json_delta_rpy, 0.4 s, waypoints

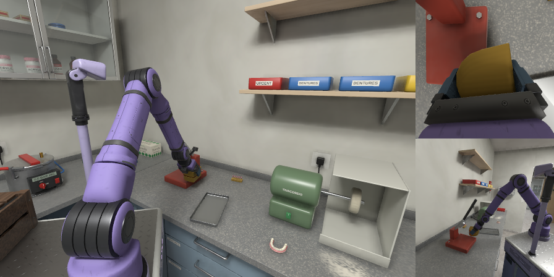R 510 556 103, 34 50 -80, 83 -56 0, 88. Camera 401 -505 593, 18 95 -26, 98 -19 0

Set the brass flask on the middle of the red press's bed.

{"arm": {"position": {"x": -42.6, "y": 65.2, "z": -4.1}, "rotation": {"roll": -0.3, "pitch": -0.3, "yaw": -8.1}, "grip": 0.83}}
